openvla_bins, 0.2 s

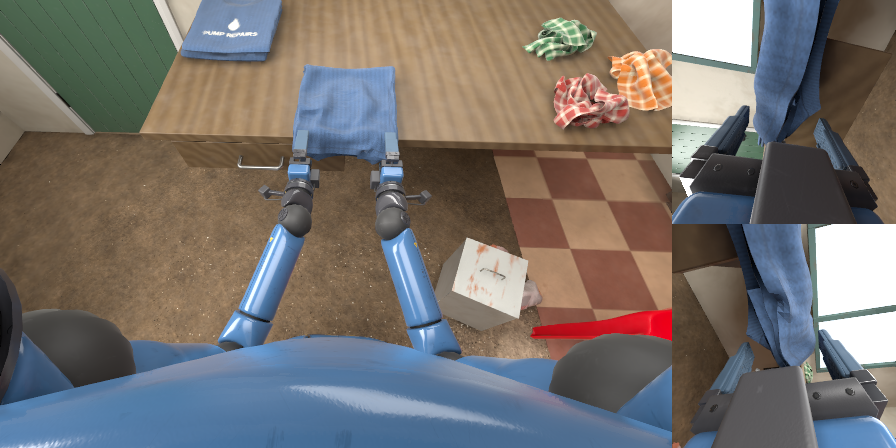R 135 -187 773, 4 -84 53, 0 -53 -85, 94. L -82 -195 778, 4 -85 53, -1 53 85, 94. Base. Camera 1374, 0 -47 -88

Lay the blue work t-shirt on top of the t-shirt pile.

128 121 131 128 128 128 254 129 121 131 128 128 128 255 128 128 128
